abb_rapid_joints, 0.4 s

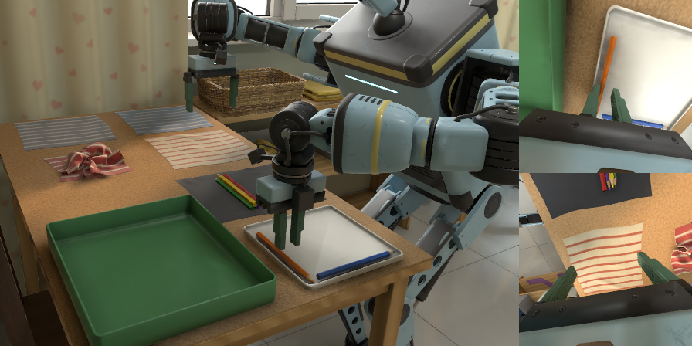R joints 139 59 -89 119 103 -97 -29, 451 -270 144, 1 0 -100, 100 0 1, 110. L joints 128 42 -95 97 92 -87 -36, 551 220 41, -1 1 -100, -100 1 1, 21. Torso joints 280. Base. Camera 1028 847 506, -50 -77 -40, -85 53 5
T_ROB_R: MoveAbsJ [139.2,59.0,-89.3,118.9,102.6,-97.3,-29.0], vmax, fine, tool0;
T_ROB_R: g_MoveTo 110.0;
T_ROB_L: MoveAbsJ [127.6,42.0,-94.8,97.1,91.8,-87.4,-35.7], vmax, fine, tool0;
T_ROB_L: g_MoveTo 21.5;
Set_torso [280.0];
Set_base [0.0,0.0,0.0];

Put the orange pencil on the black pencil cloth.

T_ROB_L: MoveAbsJ [126.7,42.0,-95.1,97.1,91.0,-86.6,-35.7], vmax, fine, tool0;
